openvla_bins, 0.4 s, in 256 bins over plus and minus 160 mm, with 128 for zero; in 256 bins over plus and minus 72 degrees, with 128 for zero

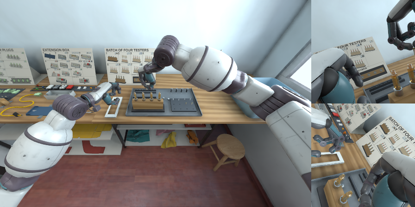R -49 -95 602, 0 71 71, -64 -54 54, 0, tips 24 48 133, 28 66 136, 9 54 84. L -218 -43 624, 39 25 89, -7 97 -24, 10, tips 24 -36 133, 26 -80 135, 9 -54 92. Base. Head 0 45. Camera 545, 0 -71 -71

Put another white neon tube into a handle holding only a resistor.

113 136 134 128 128 128 0 128 128 128 128 128 128 128 128 128 128 128 128 128 128 128 22 128 128 128 128 128 128 128 128 128 128 128 128 128 128
